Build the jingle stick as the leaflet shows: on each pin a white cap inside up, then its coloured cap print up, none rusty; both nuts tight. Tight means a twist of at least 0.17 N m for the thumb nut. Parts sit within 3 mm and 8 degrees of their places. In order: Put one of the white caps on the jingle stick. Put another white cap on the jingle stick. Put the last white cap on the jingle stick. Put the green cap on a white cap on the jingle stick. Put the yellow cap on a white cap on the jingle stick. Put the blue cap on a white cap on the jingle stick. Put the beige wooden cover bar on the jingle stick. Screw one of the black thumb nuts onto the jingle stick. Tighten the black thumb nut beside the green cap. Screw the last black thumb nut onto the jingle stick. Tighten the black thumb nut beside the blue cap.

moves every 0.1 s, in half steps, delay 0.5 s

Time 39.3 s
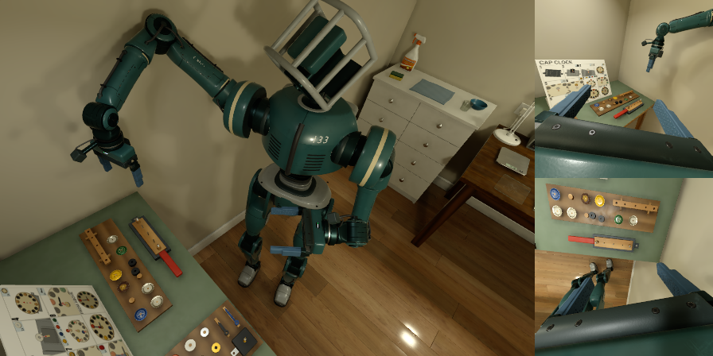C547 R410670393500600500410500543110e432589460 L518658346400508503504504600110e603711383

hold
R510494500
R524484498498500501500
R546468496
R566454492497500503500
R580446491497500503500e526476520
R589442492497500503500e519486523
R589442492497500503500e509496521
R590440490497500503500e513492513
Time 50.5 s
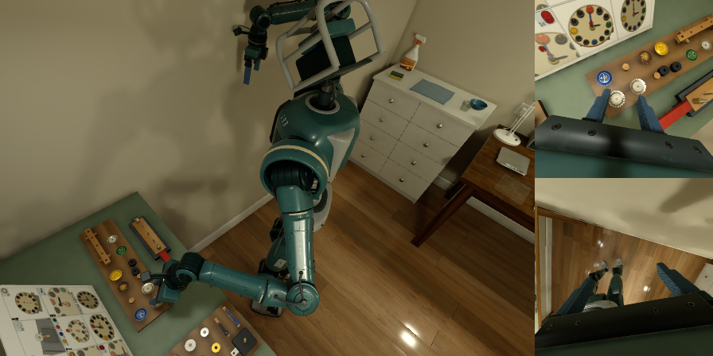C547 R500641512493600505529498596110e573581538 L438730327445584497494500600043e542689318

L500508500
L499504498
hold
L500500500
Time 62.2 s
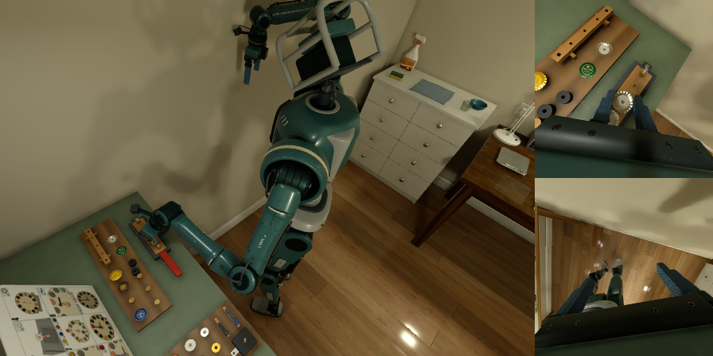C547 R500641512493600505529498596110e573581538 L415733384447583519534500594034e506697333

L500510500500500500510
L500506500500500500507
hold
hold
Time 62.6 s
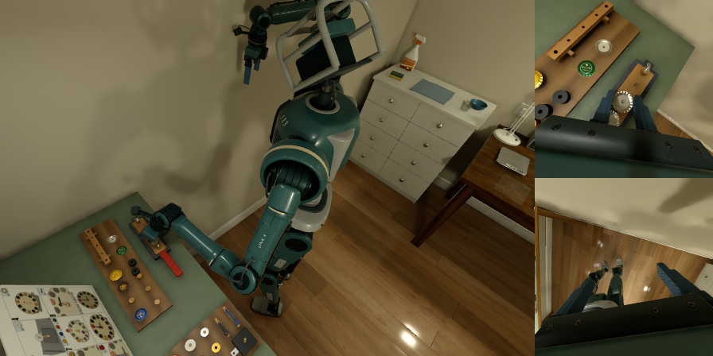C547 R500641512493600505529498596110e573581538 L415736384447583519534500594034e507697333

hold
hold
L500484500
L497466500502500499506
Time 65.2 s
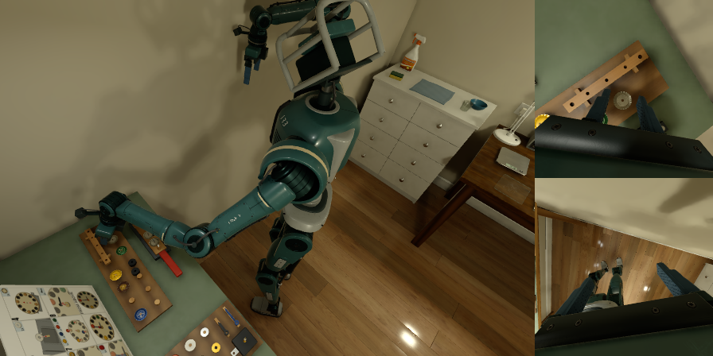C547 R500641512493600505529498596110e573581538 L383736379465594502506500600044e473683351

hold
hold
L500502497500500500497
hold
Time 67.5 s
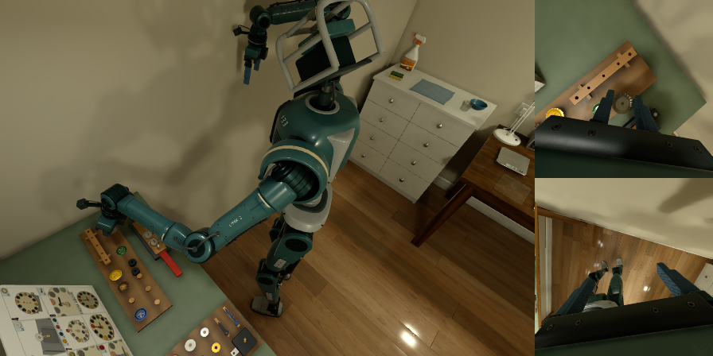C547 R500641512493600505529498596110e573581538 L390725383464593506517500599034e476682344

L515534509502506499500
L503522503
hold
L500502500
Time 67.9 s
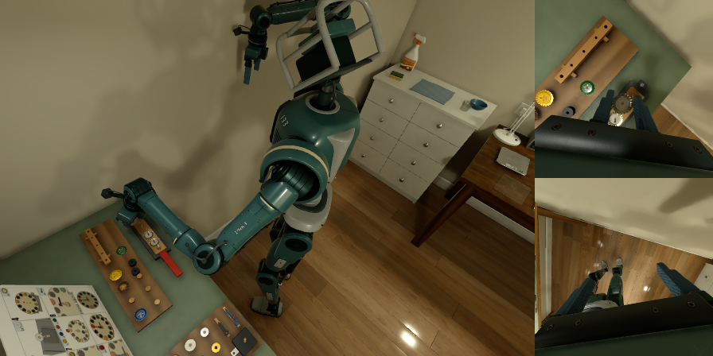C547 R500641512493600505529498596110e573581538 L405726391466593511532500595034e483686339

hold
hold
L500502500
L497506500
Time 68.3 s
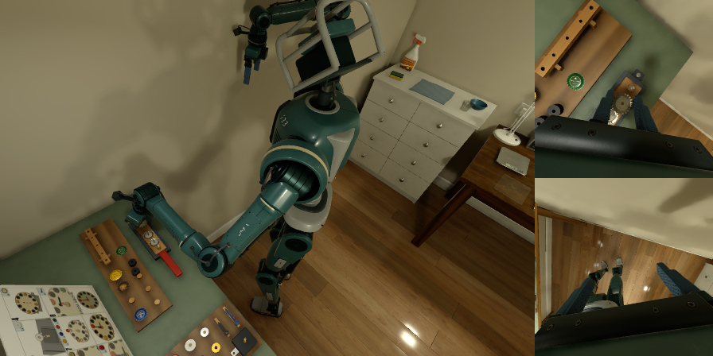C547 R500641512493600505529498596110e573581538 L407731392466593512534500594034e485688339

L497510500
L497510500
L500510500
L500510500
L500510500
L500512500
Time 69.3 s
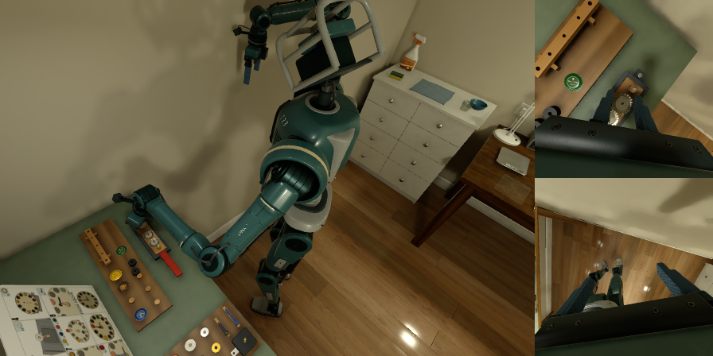C547 R500641512493600505529498596110e573581538 L407734392466593512534500594034e485688340

hold
hold
hold
hold
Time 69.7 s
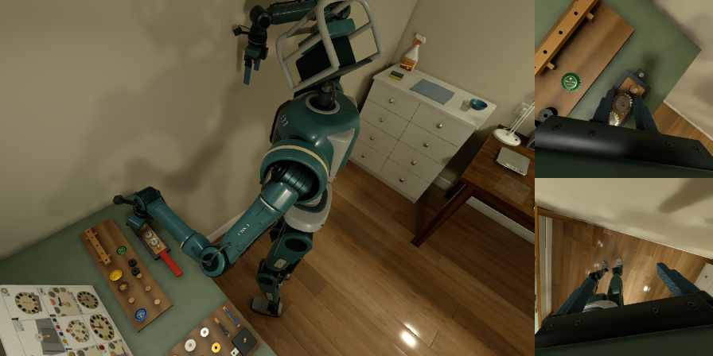C547 R500641512493600505529498596110e573581538 L407736392467593512534500594034e486689340

hold
L500484500
L499464496500500503506
L490442482502494509500
L481436464504488517500
L466454437506484523500
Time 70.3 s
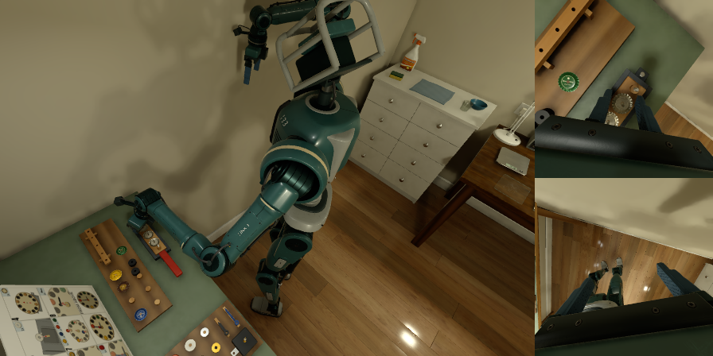C547 R500641512493600505529498596110e573581538 L407738392467593512534500594041e486689340

L456486417507484525500
L453516414506484523500
L460534426505484522500
L477542457506488516500
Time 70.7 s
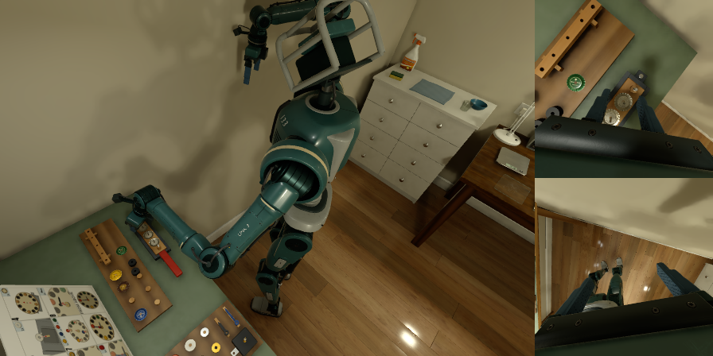C547 R500641512493600505529498596110e573581538 L405729389462592512531500595047e486687336

L492540484502494509500
L499526498
L501512502
hold
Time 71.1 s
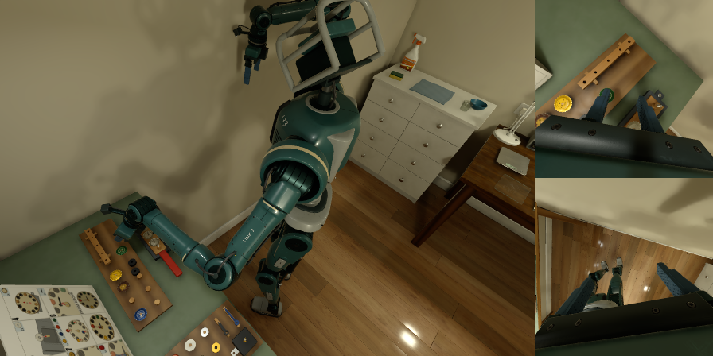C547 R500641512493600505529498596110e573581538 L397727373446583510520501598047e492685328

hold
L500500500
hold
hold
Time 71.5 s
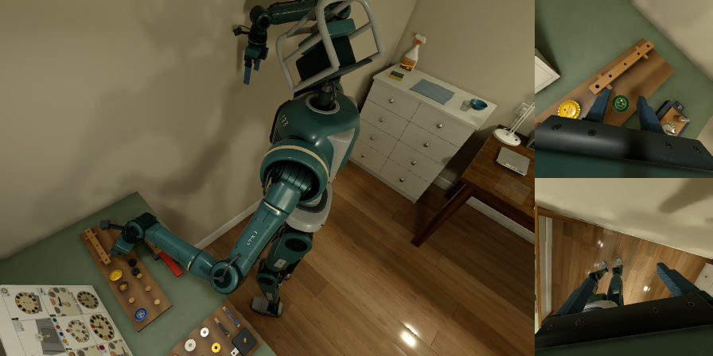C547 R500641512493600505529498596110e573581538 L395734369440580509516500599047e494687329

L499512498500500500497
L499522498
L499528498500500500497
L500526500
L500520500
L501510502
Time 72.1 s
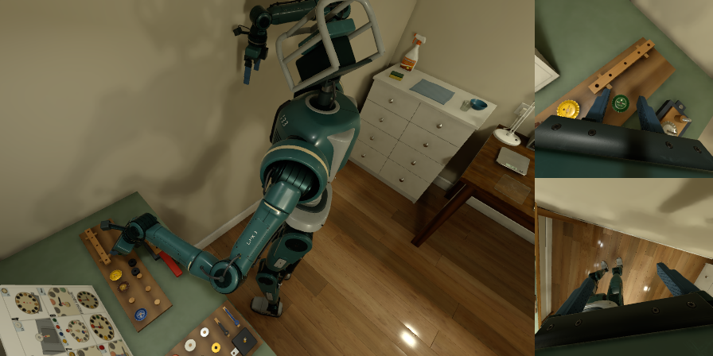C547 R500641512493600505529498596110e573581538 L395734369440580509516500599047e494688329

hold
L500502500
hold
L500502500499500498497
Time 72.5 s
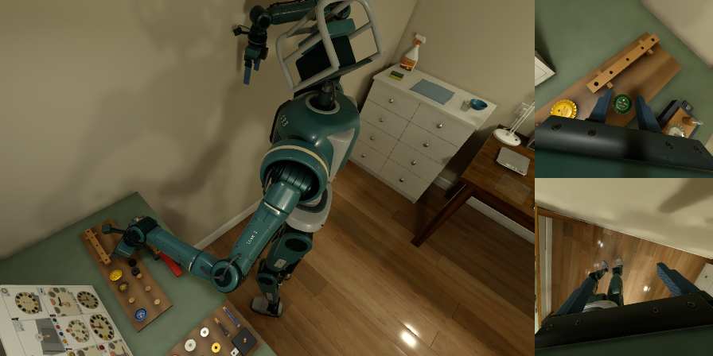C547 R500641512493600505529498596110e573581538 L395740369440580509516500599041e495689331

hold
L499502498500500500497
hold
L499502498500500500497
hold
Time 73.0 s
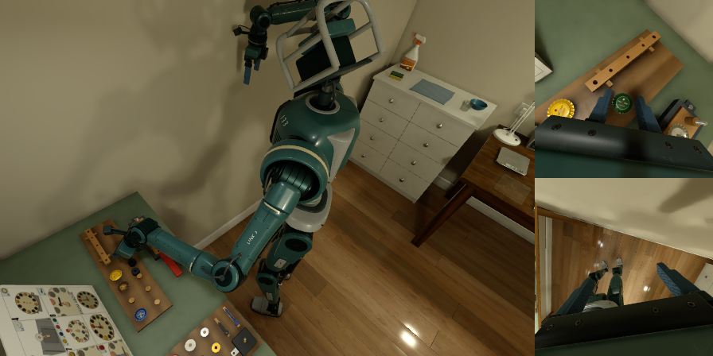C547 R500641512493600505529498596110e573581538 L395740369440580509516500599041e495689331

hold
hold
hold
hold
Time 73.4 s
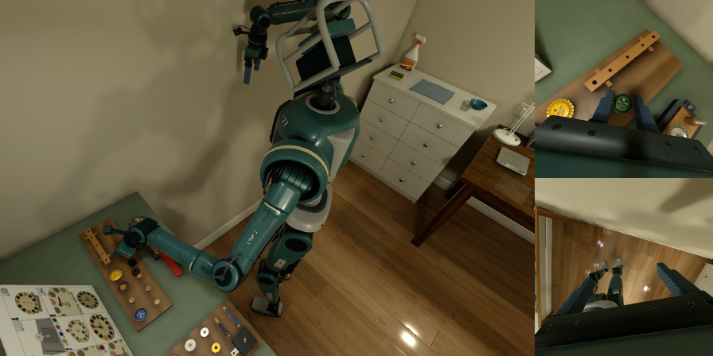C547 R500641512493600505529498596110e573581538 L395740369440580509516500599035e495689331

L500488500
L500468500
L504442502500504500497
L512426505500508500500e501480476
L536430512500512500500
L563444520500514500500
L581468526500514500500
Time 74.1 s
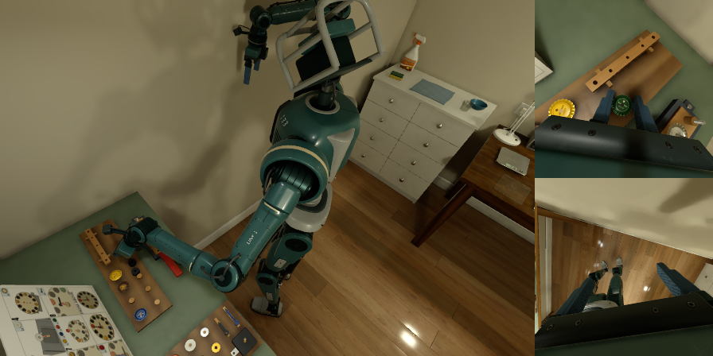C547 R500641512493600505529498596110e573581538 L395738369441580509516500599034e495688330

L588492529500514500500
L584514530502514499500
L573528526502512499500
L544534516500508500500
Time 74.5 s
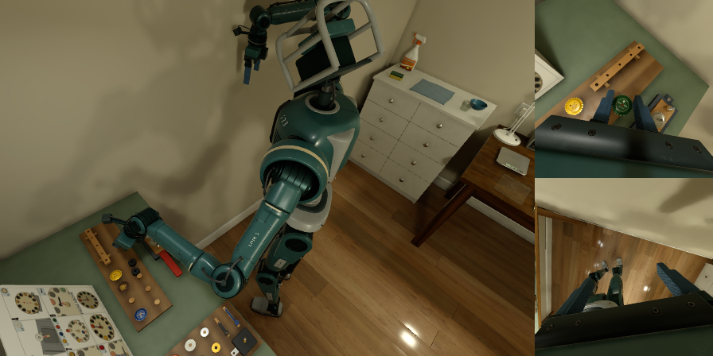C547 R500641512493600505529498596110e573581538 L402724371441580514523500597034e497684323

L516534507
L504524502
hold
L500502500
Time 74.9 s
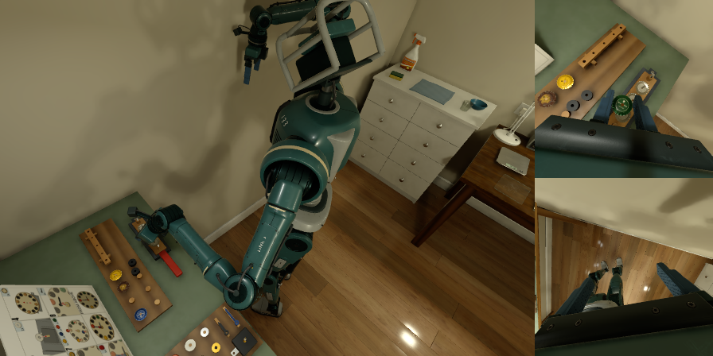C547 R500641512493600505529498596110e573581538 L419725377443580519533500595034e507682316

hold
hold
hold
L499502498
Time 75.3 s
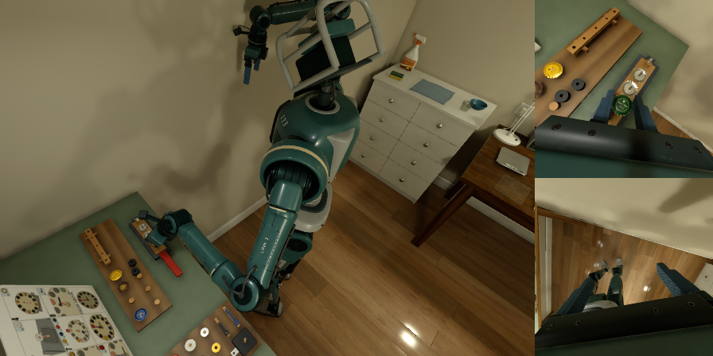C547 R500641512493600505529498596110e573581538 L421730378443580520534500594034e509683316

L495506497
L493508498
L493508498
L496508498
L499508498
L500510500
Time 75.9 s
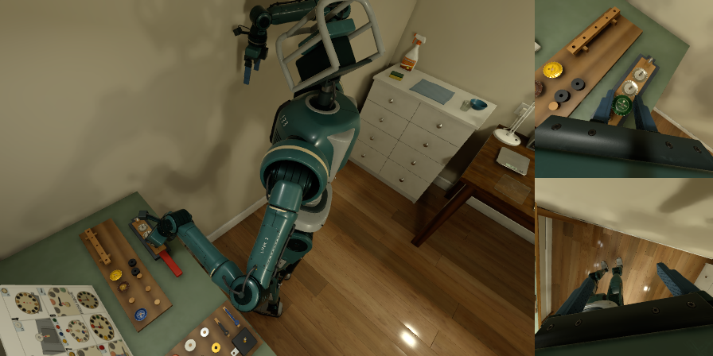C547 R500641512493600505529498596110e573581538 L421730378443580520534500594034e509683317

L500510500
L500512500
L500514500
L500514500500500500508
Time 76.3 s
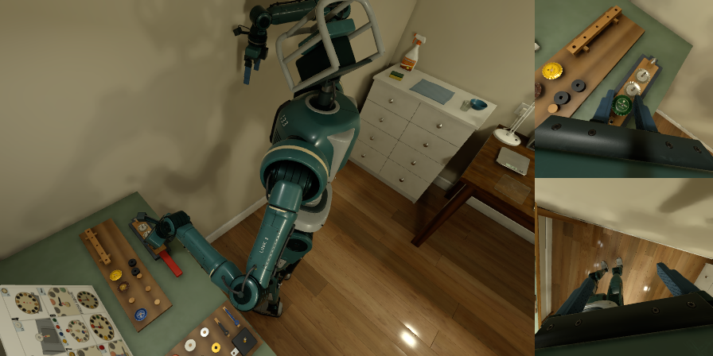C547 R500641512493600505529498596110e573581538 L420732377443580520534500594034e508684317

L500500500
hold
L497494500
hold
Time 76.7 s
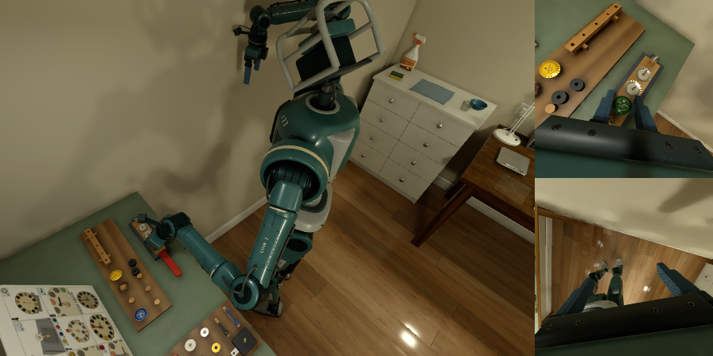C547 R500641512493600505529498596110e573581538 L420734377443580520534500594034e509685318

hold
hold
L500492500
L502484499
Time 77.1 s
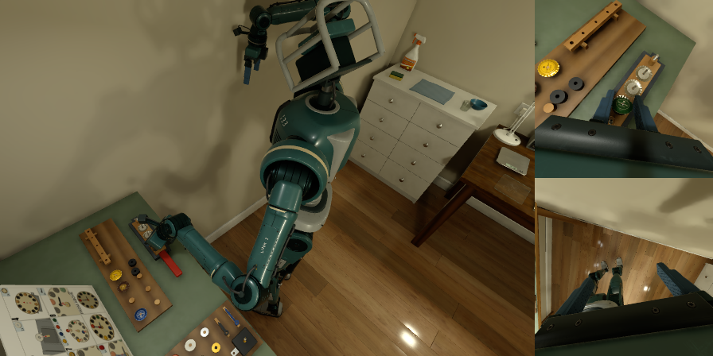C547 R500641512493600505529498596110e573581538 L420734377443580520534500594034e509685318

L500480500503500500500
L500484500
L500490500
hold
hold
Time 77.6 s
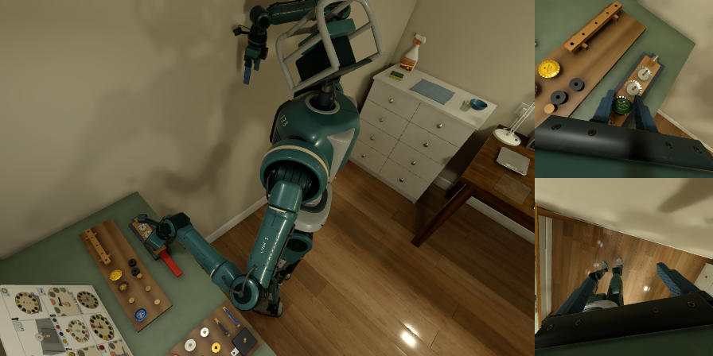C547 R500641512493600505529498596110e573581538 L420733377443580520534500594034e509684317

hold
hold
L496484501
L484470500
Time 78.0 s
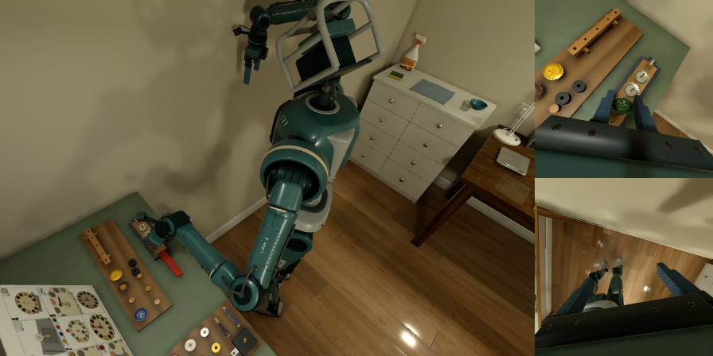C547 R500641512493600505529498596110e573581538 L420730377443579521534499594034e508683316

L449476501
L415494500
L395506501
L392516501
L400536502
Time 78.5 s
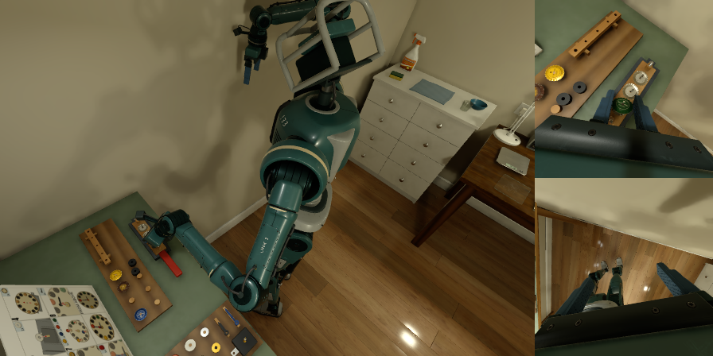C547 R500641512493600505529498596110e573581538 L418727377443579521534499594034e507682316

L419552502498500501500
L454554501
L483546501
L497534500
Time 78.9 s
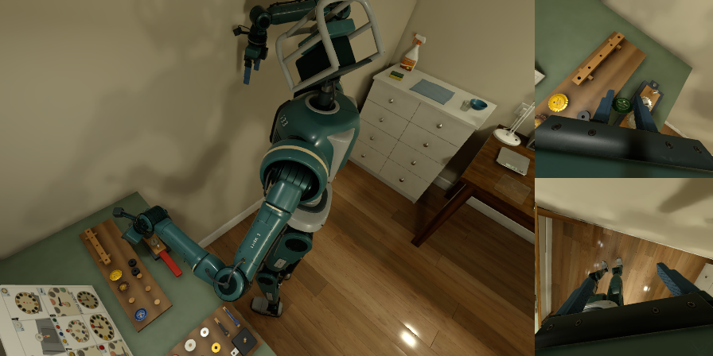C547 R500641512493600505529498596110e573581538 L399727377443580522534499594034e494685326

L500520497500500500512
L502510499500500500500
hold
hold
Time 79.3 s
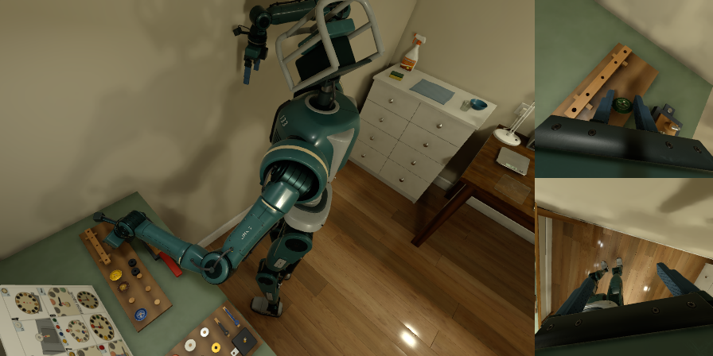C547 R500641512493600505529498596110e573581538 L387737378443580521534500594034e488687336

L500498500
L500492500
L500486500
L500488500
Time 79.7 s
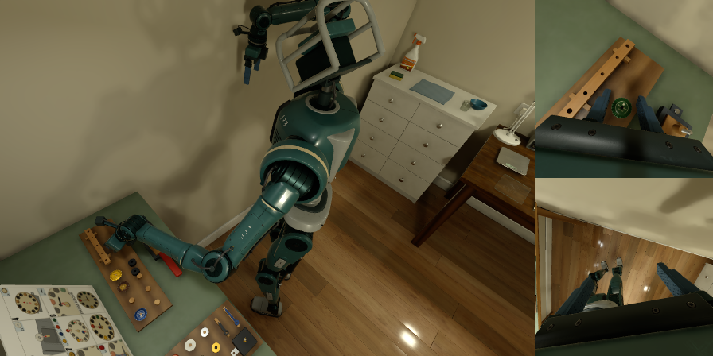C547 R500641512493600505529498596110e573581538 L387740377443579521534500594046e488688336

hold
hold
hold
L506502498500500500497
L510506497499500498500
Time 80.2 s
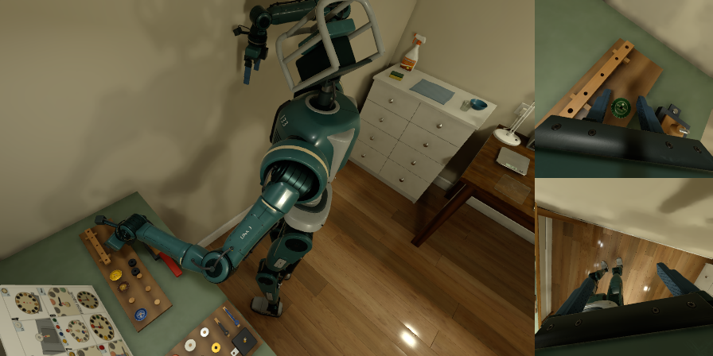C547 R500641512493600505529498596110e573581538 L388738378443579521534500594046e488688336

L509508495
L507510496500500500497
L503508497500500500500
L500506500
hold
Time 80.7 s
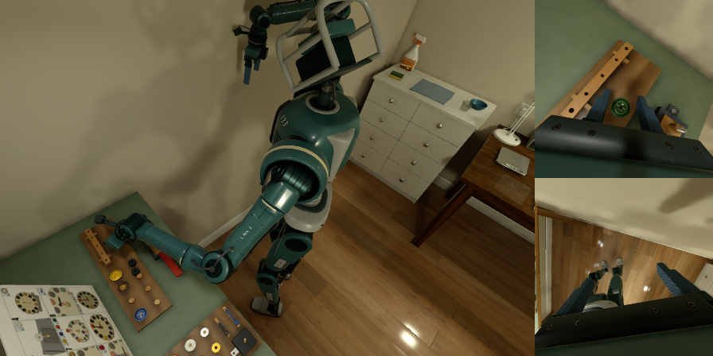C547 R500641512493600505529498596110e573581538 L388738377443579521534500594043e488688335

L500502500
L500500500500500500497
hold
L500500500500500500497
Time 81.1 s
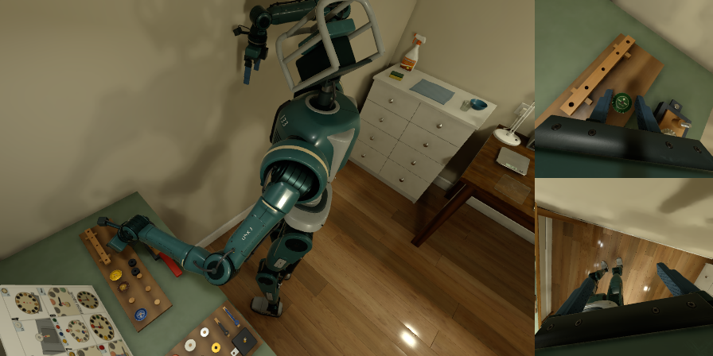C547 R500641512493600505529498596110e573581538 L389740377443580521534500594040e489688335

hold
L500500500500500500497
hold
hold
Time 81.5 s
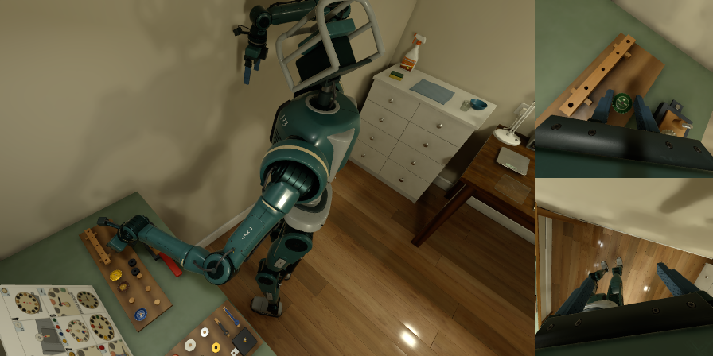C547 R500641512493600505529498596110e573581538 L389740377444580521534500594037e489688335

hold
L500484500
L502464499
L507438499
L518424500
L547434500
L577456502
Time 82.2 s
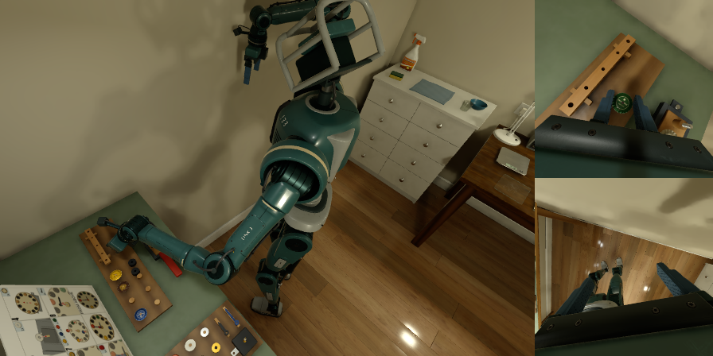C547 R500641512493600505529498596110e573581538 L389740377444580521534500594034e489688335

L594478501
L599496501501500502500
L595514502
L584526501
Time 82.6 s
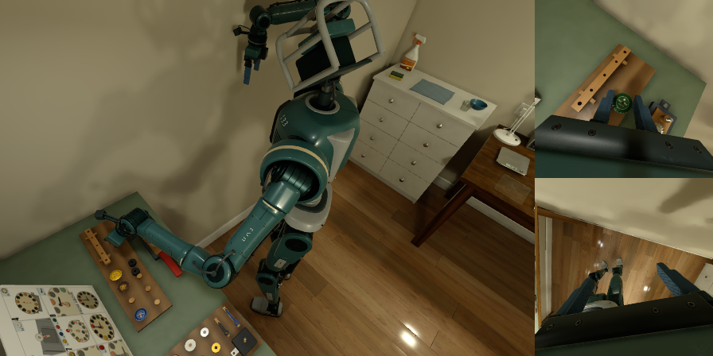C547 R500641512493600505529498596110e573581538 L392727377443580521534500594034e491684328

L552534501
L521536501
L503526500
L500514500
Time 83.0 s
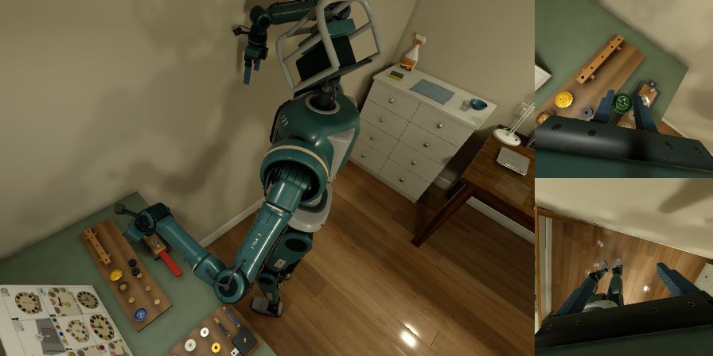C547 R500641512493600505529498596110e573581538 L412723377442579521534500594034e503681317

hold
hold
hold
L500502500
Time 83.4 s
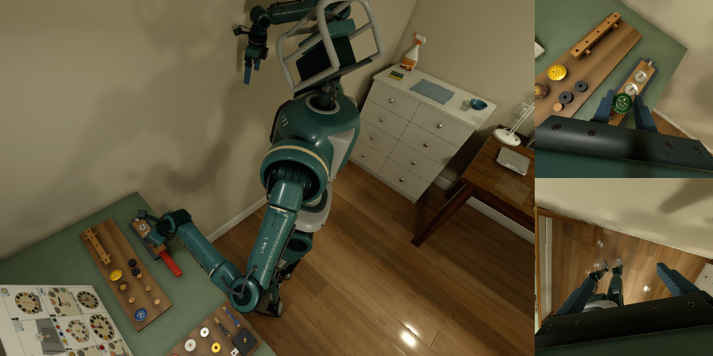C547 R500641512493600505529498596110e573581538 L421729377442579521534500594034e509682315

L503504500
L504508499
L502508499
L499508498
L498510501
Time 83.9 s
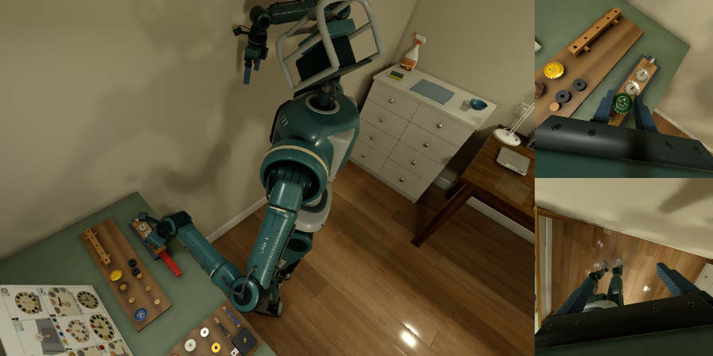C547 R500641512493600505529498596110e573581538 L421730377443579521534500594034e509682316

L500510500
L500510500
L500512500
L500512500
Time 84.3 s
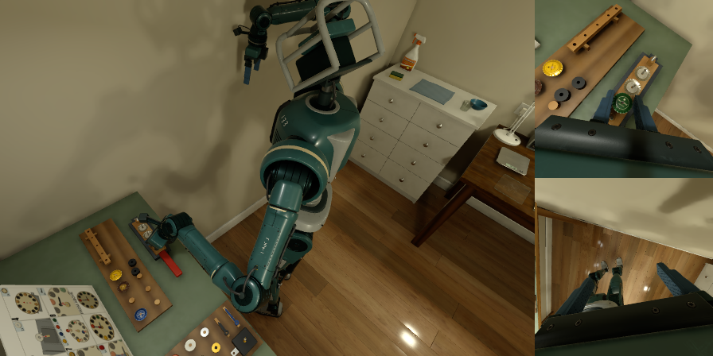C547 R500641512493600505529498596110e573581538 L421732377443579521534500594034e509683316

L500512500
L500510500502500499507
L500506500
L500502500500500500500
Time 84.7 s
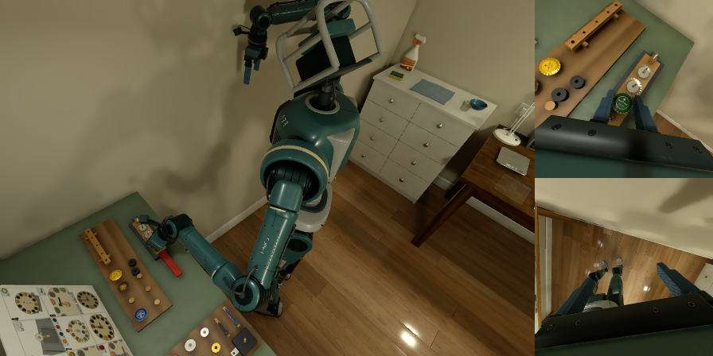C547 R500641512493600505529498596110e573581538 L421734377443579521534500594034e510684316

hold
hold
hold
L500482500
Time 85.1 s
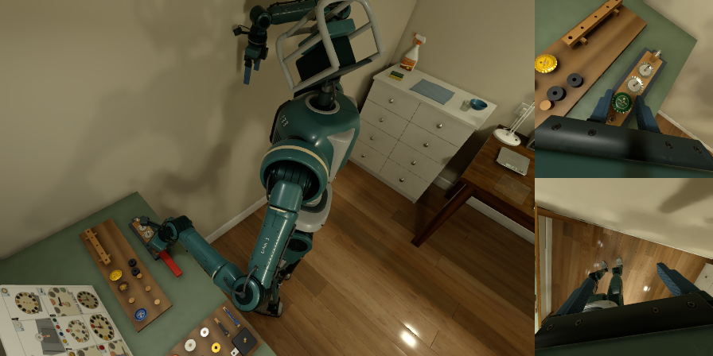C547 R500641512493600505529498596110e573581538 L421736377443579521534499594041e510684317

L497462497500500500506
L488442482500494500500
L474440462500488500500
L455458439500484500500
L441486422500480500500
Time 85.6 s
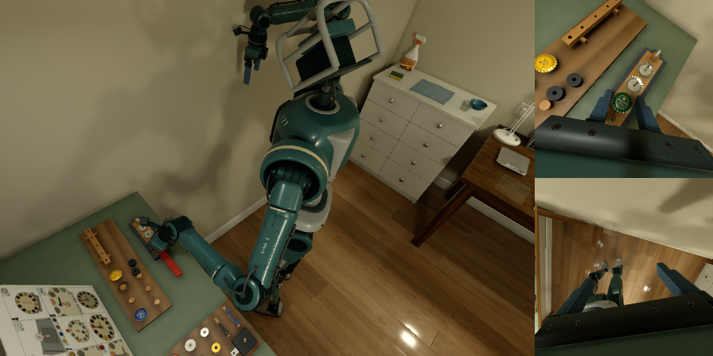C547 R500641512493600505529498596110e573581538 L421735377443579521534500594041e510684317

L436502413500480500500
L434510410500480500500
L440524417500480500500
L450538433500482500500
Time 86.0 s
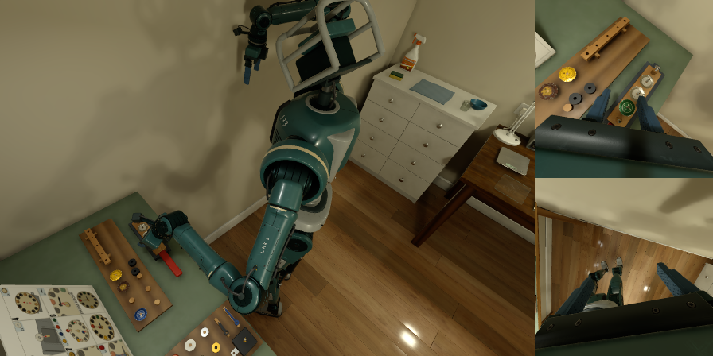C547 R500641512493600505529498596110e573581538 L416724369441579517527499596047e507679313

L471544459498488501500
L489540483498494501500
L499526498
L500512500
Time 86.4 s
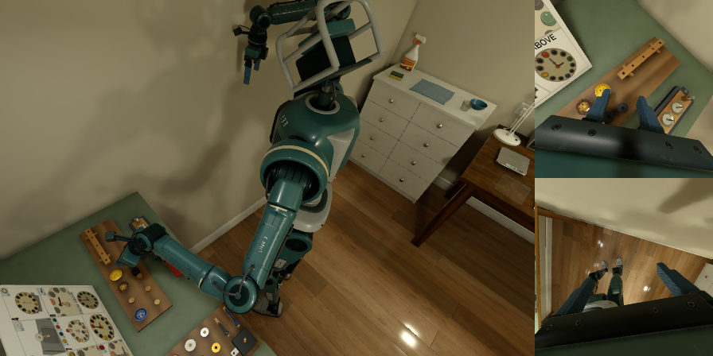C547 R500641512493600505529498596110e573581538 L403726351440579508512499599047e504678314

hold
L500502500
hold
hold
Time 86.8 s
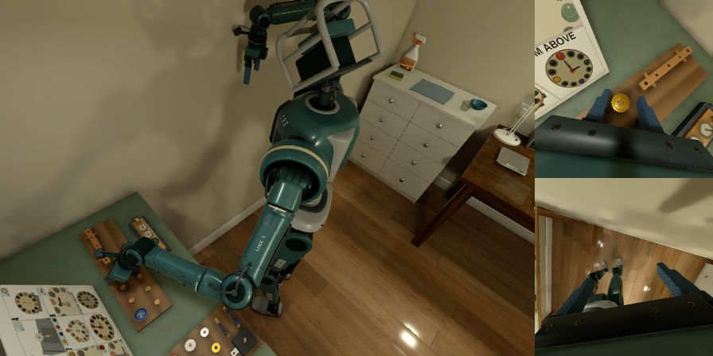C547 R500641512493600505529498596110e573581538 L399734345439579505507499600047e502681317

hold
L500506500500500500496
L500514500
L500518500
L499518498
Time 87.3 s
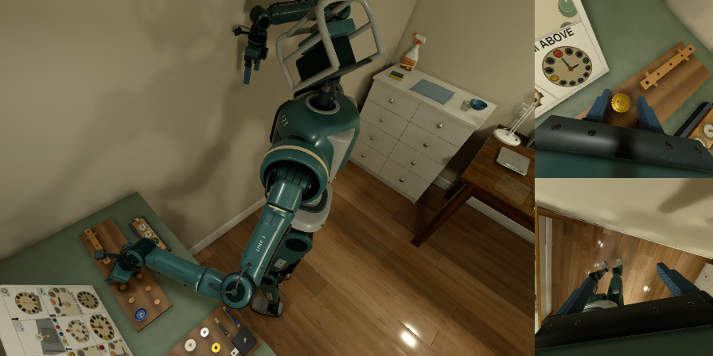C547 R500641512493600505529498596110e573581538 L399735346439579505507500600047e502681318

L500512500
L500508500
hold
hold
hold
